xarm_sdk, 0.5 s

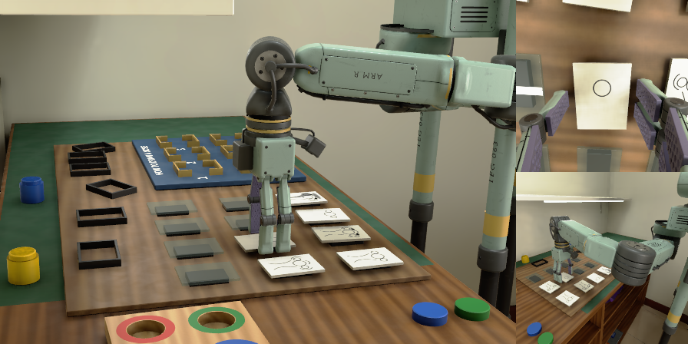R 599 289 834, 0 0 -100, -5 100 0, 70. Base. Camera 899 1250 1209, -28 -92 -27, -96 28 2
arm.set_servo_cartesian([599.2, 289.2, 833.5, 180.0, 0.3, -177.3])
arm.set_gripper_position(496)
base.move(0.0, 0.0, 0.0)

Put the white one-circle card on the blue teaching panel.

arm.set_servo_cartesian([599.5, 288.7, 833.5, 179.5, 0.2, -177.3])
arm.set_gripper_position(361)
base.move(-0.1, 0.0, 0.0)
